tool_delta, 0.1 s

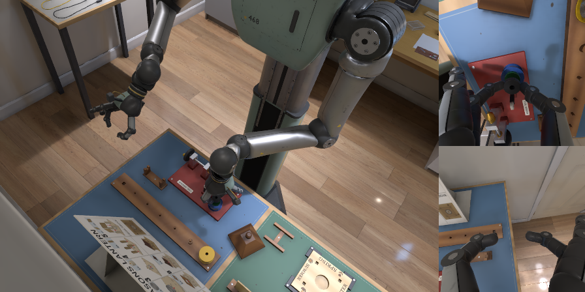R -274 855 683, -49 71 -50, -71 0 70, 43, tips 0 -31 129, 23 102 129, 0 29 130, -23 102 129. L 82 971 519, 1 100 5, -84 3 -55, 23, tips 0 22 144, 23 -87 141, 0 -19 146, -23 -78 145. Base. Camera 1847, 8 79 60, 100 -9 0

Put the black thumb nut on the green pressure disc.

R500500500500500500499t500500500i500500500m500500501r500500500 L501500504500500500485t500481493i500498499m500527488r500500500 B500500500
